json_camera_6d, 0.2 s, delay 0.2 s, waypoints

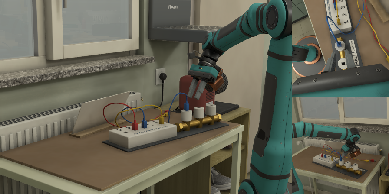R 188 -7 1799, -39 91 -15, -67 -17 72, 27. Base. Camera 512, 1 -98 -21
{"arm": {"position": [0.188, -0.007, 1.799], "rotation": [-0.631, -0.387, -0.672, -0.669, -0.166, 0.724], "gripper": 0.027}, "base": [0.000, 0.000, 0.000]}

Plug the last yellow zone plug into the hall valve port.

{"arm": {"position": [0.171, -0.019, 1.851], "rotation": [-0.743, 0.177, -0.645, -0.669, -0.202, 0.715], "gripper": 0.027}, "base": [0.000, 0.000, 0.000]}
